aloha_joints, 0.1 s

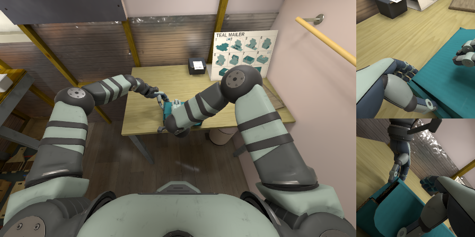R joints 107 -8 50 108 67 52 31, 502 23 959, 38 10 -92, 92 3 39, 81, tips 12 -31 88, 18 103 95, 3 104 96, -11 104 93. L joints 92 21 55 59 24 -33 -34, 586 74 924, -46 -45 -76, -88 34 33, 64, tips 14 1 104, 17 -76 106, 3 -76 105, -11 -77 102. Torso joints 803. Base. Head 0 58. Camera 118 2 1522, 53 0 -85, 0 -100 0
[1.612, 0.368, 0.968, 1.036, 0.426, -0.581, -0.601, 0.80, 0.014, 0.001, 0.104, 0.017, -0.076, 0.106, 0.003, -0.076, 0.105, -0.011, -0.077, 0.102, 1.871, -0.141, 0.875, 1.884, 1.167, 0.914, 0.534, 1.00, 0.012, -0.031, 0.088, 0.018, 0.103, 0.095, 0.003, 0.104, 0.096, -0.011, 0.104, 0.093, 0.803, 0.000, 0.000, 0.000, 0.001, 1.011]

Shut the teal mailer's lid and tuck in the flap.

[1.585, 0.375, 0.968, 1.043, 0.400, -0.543, -0.617, 0.61, -0.001, -0.025, 0.101, 0.017, -0.076, 0.106, 0.003, -0.076, 0.105, -0.011, -0.077, 0.102, 1.962, -0.046, 0.904, 1.928, 1.019, 0.814, 0.370, 1.00, 0.012, -0.030, 0.089, 0.018, 0.103, 0.095, 0.003, 0.103, 0.097, -0.011, 0.104, 0.093, 0.802, 0.000, 0.000, 0.000, 0.001, 1.011]
